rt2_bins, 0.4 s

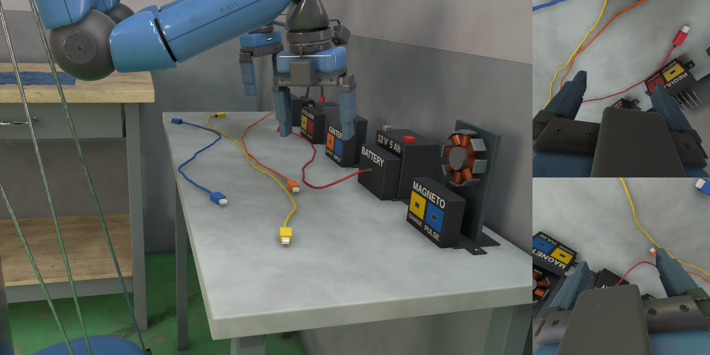R 490 -259 982, 15 1 -99, -74 66 -11, 94. L 516 169 982, 14 -3 -99, 82 56 10, 94. Base. Camera 217 -982 1162, 25 91 -33, 97 -25 4

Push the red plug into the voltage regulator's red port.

0 118 118 116 113 139 143 109 138 150 111 134 137 122 109 128 128 128
